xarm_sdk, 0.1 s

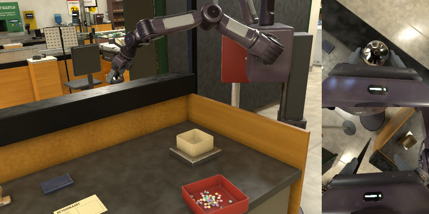R 307 38 585, 0 0 -100, 0 100 0, 110. L 761 330 324, 56 -12 -82, -21 -98 0, 84. Camera 315 1538 632, 18 -92 -34, -98 -17 -5
right.set_servo_cartesian([306.9, 37.8, 584.7, -179.9, -0.2, -180.0])
right.set_gripper_position(850)
left.set_servo_cartesian([761.0, 330.1, 324.0, 179.8, -34.8, -12.0])
left.set_gripper_position(647)

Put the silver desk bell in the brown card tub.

right.set_servo_cartesian([306.4, 37.5, 584.8, -179.9, -0.2, -180.0])
left.set_servo_cartesian([723.6, 339.7, 325.0, 179.7, -33.6, -10.9])
left.set_gripper_position(571)
